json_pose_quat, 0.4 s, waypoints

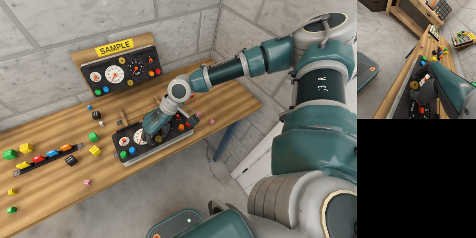R 399 -84 66, 0 0 -100, -5 100 0, 29, tips 15 25 124, 24 68 125, 6 69 126, -10 40 66, -21 39 60. Base. Camera 118 -35 587, 52 -24 -82, -43 -90 0
{"arm": {"position": [0.399, -0.084, 0.066], "rotation": [0.002, -0.026, 1.000, 0.002], "gripper": 0.029, "thumb": [0.015, 0.025, 0.124], "index": [0.024, 0.068, 0.125], "middle": [0.006, 0.069, 0.126], "ring": [-0.010, 0.040, 0.066], "little": [-0.021, 0.039, 0.060]}, "base": [0.000, 0.000, 0.000]}

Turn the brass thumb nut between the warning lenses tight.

{"arm": {"position": [0.400, -0.084, 0.065], "rotation": [0.003, -0.407, 0.913, 0.002], "ring": [-0.010, 0.040, 0.065]}}
